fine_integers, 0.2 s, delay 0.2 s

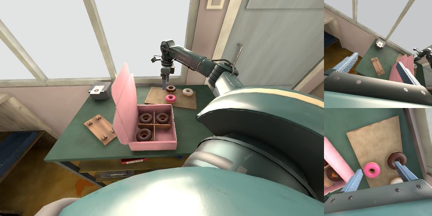R 510 -491 114, 2 1 -100, 55 -83 0, 92. L 453 140 450, 70 -45 -55, -44 -88 16, 110. Base. Head -44 44. Camera 89 -57 478, 52 -50 -69, -69 -73 0
50975,-49119,11375,-30032,-9027,-289,9200,45294,13952,45046,24442,-4726,12524,11000,0,0,0,-7594,7648

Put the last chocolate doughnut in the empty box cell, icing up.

53093,-55829,8312,-29363,-11001,263,9200,45292,13943,45055,24440,-4728,12521,11000,-2,-13,1,-7593,7648
